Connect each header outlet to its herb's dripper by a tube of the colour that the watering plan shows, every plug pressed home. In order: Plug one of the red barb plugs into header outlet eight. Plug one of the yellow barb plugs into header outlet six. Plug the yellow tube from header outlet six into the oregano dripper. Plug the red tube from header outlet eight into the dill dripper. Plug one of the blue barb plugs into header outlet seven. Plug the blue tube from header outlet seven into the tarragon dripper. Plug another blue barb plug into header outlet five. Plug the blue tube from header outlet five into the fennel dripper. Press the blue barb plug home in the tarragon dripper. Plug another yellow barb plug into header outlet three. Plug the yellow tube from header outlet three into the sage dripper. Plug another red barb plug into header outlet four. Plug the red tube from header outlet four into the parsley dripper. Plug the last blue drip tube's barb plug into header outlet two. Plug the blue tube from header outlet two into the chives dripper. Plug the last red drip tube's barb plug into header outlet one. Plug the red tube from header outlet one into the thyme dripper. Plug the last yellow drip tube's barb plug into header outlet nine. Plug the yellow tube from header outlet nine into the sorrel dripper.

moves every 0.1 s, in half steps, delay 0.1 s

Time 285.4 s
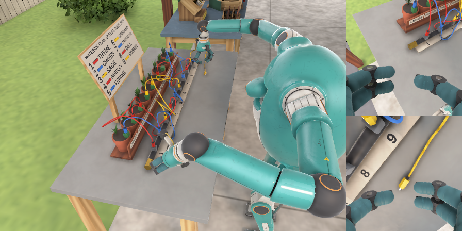C540 R529713625500600501595500531026t500477629i512521630m488521631e602656608 L475671397459577549577500564026t500522630i512479631m488479631e565635335

R502500496500560500500
R501500499500528500500
R489496494501510501500e490532493
R489496494501506501500e479584478
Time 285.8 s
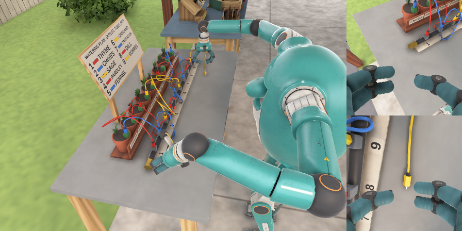C540 R528713624499600501600501502026t500477629i512521630m488521631e602659608 L475671397459577549577500564026t500522630i512479631m488479631e565635335

R506504500499512499500e480602467
R513506505499516499500e486568474
R506502503501512499500e492530486
R501502499501506499500
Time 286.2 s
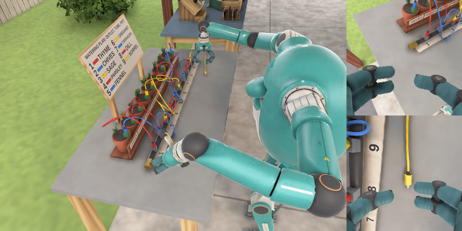C540 R529713624500600500600500493026t500477629i512521630m488521631e599674603 L475671398459577549577500564026t500522630i512479631m488479631e565635335

hold
hold
hold
R504522499500502500500e502518493
R507544496499504499500e505534487
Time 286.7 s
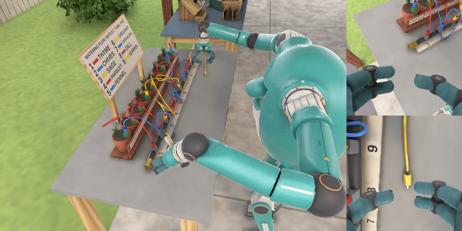C540 R529713624500600501600500492026t500477629i512521630m488521631e599675602 L475671397459577549577500564026t500522630i512479631m488479631e565635335

R509562495499506499500e507540485
R507566496500506500500e510536485
R504556499
R501544499
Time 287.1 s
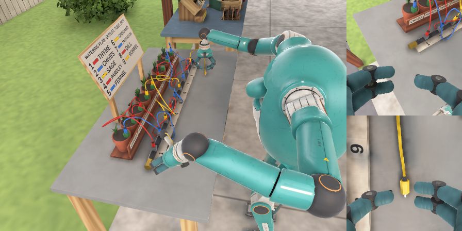C540 R531727623500600500599500488026t500477629i512521630m488521631e600683599 L475671397459577549577500564026t500522630i512479631m488479631e565635335

R500528497
R499516499
hold
R501502501
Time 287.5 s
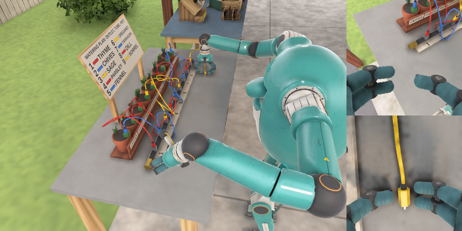C540 R531732623500600500599500488026t500477629i512521630m488521631e600684598 L475671397459577549577500564026t500522630i512479631m488479631e565635335

hold
hold
Rt500504500i500496500m500496500
Rt500505500i500495500m500495500
Rt500505500m500495500
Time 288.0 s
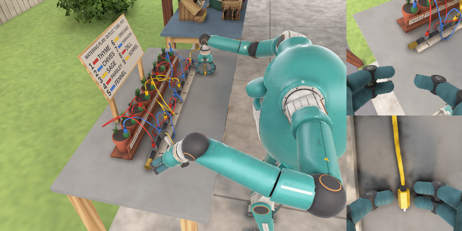C540 R531732623500600500599500488023t500479629i512519630m488519631e601684598 L475671397459577549577500564026t500522630i512479631m488479631e565635335

Rt500503500i500495500m500495500
Rt500503500i500495500m500495500
Rt500503500i500495500m500495500
Rt500503500i500495500m500495500
